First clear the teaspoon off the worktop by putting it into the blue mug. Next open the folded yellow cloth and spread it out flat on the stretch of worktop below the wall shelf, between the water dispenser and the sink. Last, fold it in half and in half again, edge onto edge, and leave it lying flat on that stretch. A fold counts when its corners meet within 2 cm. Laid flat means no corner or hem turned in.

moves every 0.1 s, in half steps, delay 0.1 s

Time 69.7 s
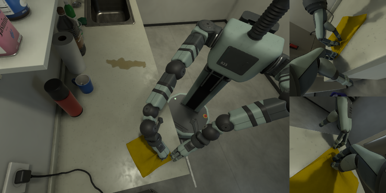C561 R530685276501600498567498426003t512531605i518545606m503547606r490546602e546625356 L556686276500600494587503550081t513510603i518412605m503410605r489410602e632593301

R500500508t500505500i500494498m500494499r500495500
Rt500507499m500493499r500495500 Li500499500
Rt501505499m500498499r500495500
Rt501511496i499492497m501496498
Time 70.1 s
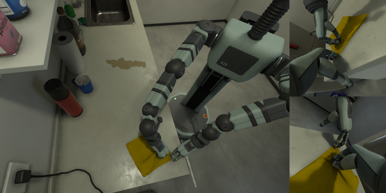C561 R530685276501600498567498426000t512532606i518543606m503542606r490540603e545624356 L556686276500600494587503550081t513510603i518411604m503410605r489410602e632593301

Rt502516494i498489495m501495497
Rt502518493i498488495
hold
hold
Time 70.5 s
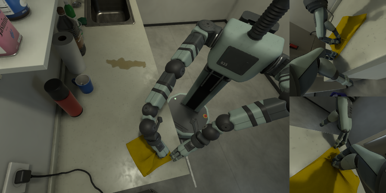C561 R530685276501600498567498426000t511533605i516543606m503542606r490538602e545624356 L556686277500600494587503550081t513510603i518411604m503410605r489410602e632593301

hold
R503482505 Lm500502501
R499466506500502500500
R490460506498510500500
